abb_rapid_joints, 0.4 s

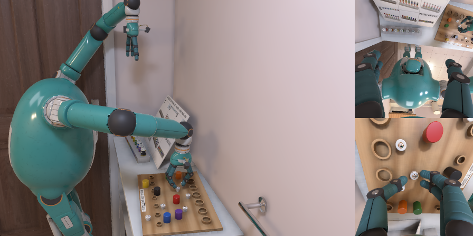R joints 79 81 -85 95 -81 74 28, 439 -396 50, -7 1 -100, -100 -1 7, 25, tips 0 -22 145, 12 20 146, -12 20 146. L joints 148 37 -84 62 -42 114 -24, 340 -4 528, 0 0 -100, 0 -100 0, 126, tips 0 75 145, 12 -74 147, -12 -74 147. Torso joints 487. Base. Camera 30 -1487 723, 32 89 -32, 94 -33 3
T_ROB_R: MoveAbsJ [79.4,81.2,-85.5,94.8,-81.1,73.9,28.4], vmax, fine, tool0;
T_ROB_R: g_MoveTo 24.7;
T_ROB_R: Set_thumb [0.0,-21.7,145.1];
T_ROB_R: Set_index [11.5,20.2,146.1];
T_ROB_R: Set_middle [-11.5,20.0,146.0];
T_ROB_L: MoveAbsJ [147.7,36.6,-84.1,61.7,-41.9,113.8,-23.9], vmax, fine, tool0;
T_ROB_L: g_MoveTo 126.1;
T_ROB_L: Set_thumb [0.0,75.1,145.4];
T_ROB_L: Set_index [11.5,-74.1,146.5];
T_ROB_L: Set_middle [-11.5,-74.1,146.5];
Set_torso [486.5];
Set_base [0.0,0.0,0.0];

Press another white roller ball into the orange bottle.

T_ROB_R: MoveAbsJ [77.8,80.0,-85.9,93.9,-82.1,72.0,28.5], vmax, fine, tool0;
T_ROB_R: g_MoveTo 14.5;
T_ROB_R: Set_thumb [0.0,-14.4,142.9];
T_ROB_R: Set_index [11.5,15.0,145.1];
T_ROB_R: Set_middle [-11.5,14.8,145.0];
Set_base [-0.2,-0.2,0.0];
